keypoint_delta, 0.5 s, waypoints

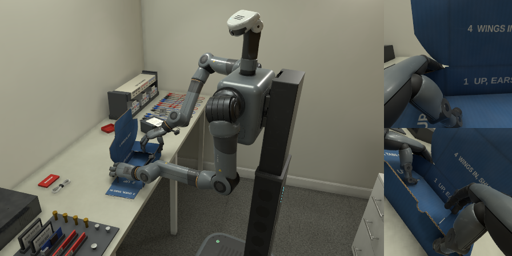R -195 795 1329, -17 98 -3, -97 -18 -16, 63, tips 17 6 123, 27 86 124, 6 86 125, -16 86 121. L -320 839 1193, -29 69 66, 93 35 4, 59, tips 19 -10 120, 27 -86 124, 6 -86 124, -16 -86 121. Base. Camera 865, 1 45 90, 100 -2 0

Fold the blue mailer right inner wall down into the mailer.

R478525510541489509547520510t500502501i500499500m500500500r500500500 L499520502509508493491500495t482511498i500502500m500500500r500500500 B500500500
